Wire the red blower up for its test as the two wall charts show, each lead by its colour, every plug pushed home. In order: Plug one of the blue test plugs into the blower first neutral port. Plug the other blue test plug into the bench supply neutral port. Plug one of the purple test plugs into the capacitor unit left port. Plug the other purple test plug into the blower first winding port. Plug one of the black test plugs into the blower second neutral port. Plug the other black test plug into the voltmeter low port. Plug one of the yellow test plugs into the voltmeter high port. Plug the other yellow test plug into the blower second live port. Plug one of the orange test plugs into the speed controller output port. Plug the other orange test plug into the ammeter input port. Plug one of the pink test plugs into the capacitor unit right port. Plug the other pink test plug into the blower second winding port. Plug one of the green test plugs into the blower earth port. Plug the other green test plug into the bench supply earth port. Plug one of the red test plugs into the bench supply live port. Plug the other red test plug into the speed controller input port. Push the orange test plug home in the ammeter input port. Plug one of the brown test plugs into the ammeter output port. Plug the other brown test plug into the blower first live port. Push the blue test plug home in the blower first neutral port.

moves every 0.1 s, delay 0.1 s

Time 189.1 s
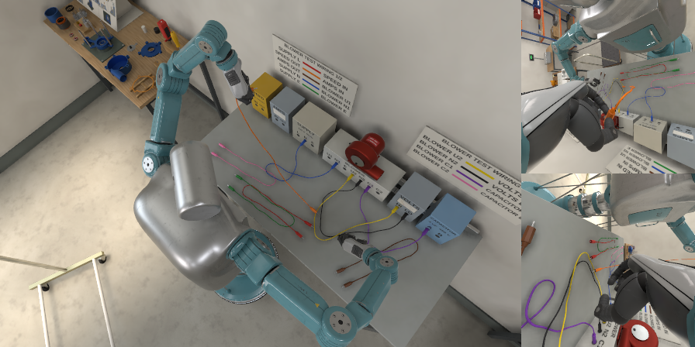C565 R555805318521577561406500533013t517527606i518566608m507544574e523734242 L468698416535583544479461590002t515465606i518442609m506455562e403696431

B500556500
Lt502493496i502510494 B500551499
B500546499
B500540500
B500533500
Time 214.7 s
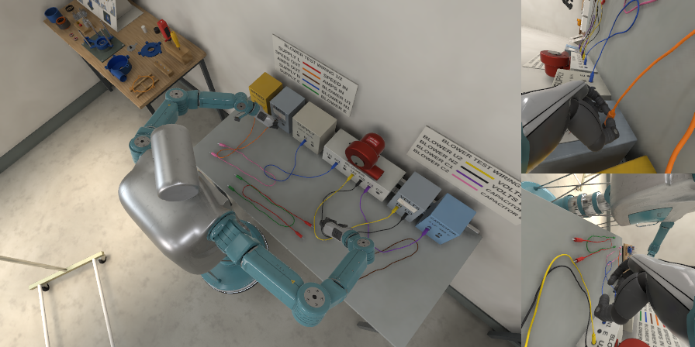C565 R542805331521577561405500532013t517527606i518566608m507544574e510734255 L483826466537585538428500570002t517466607i519443609m507455563e382763458

L508499510500502500500
L509498512
hold
L506499509t501481489
hold
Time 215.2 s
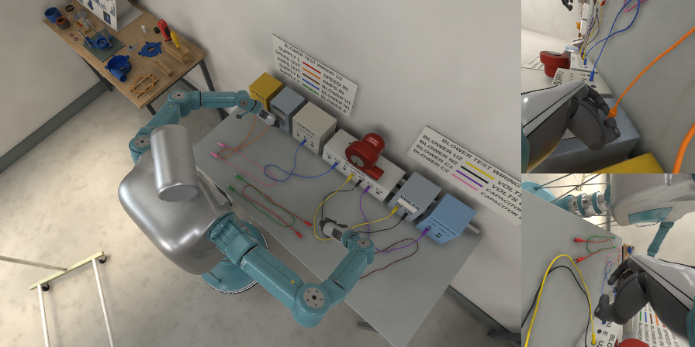C565 R542805331521576561405500532013t517527606i518566608m507544574e510734255 L485826468538585537430500572002t519467607i519443609m507455563e385765457

hold
hold
hold
R491501508500498500500 L500500502t501484491i503515491
R480502516500496500500 L499500500500500500500t500493497i501507497
